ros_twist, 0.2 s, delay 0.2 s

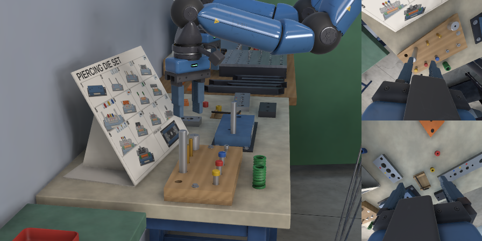R 601 -199 156, 0 0 -100, -33 -94 0, 94. L 561 400 178, 0 -1 -100, -69 -72 1, 44. Base. Camera 341 1611 513, 18 -94 -28, -98 -19 -1

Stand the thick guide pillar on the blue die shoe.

right_twist: {linear: {x: 0.000, y: 0.000, z: 0.000}, angular: {x: 0.00, y: 0.00, z: 0.00}}
right_gripper: {position: 0.094}
left_twist: {linear: {x: 0.002, y: 0.025, z: -0.039}, angular: {x: 0.02, y: 0.00, z: 0.06}}
left_gripper: {position: 0.044}
cmd_vel: {linear: {x: 0.000, y: 0.000}, angular: {z: 0.00}}
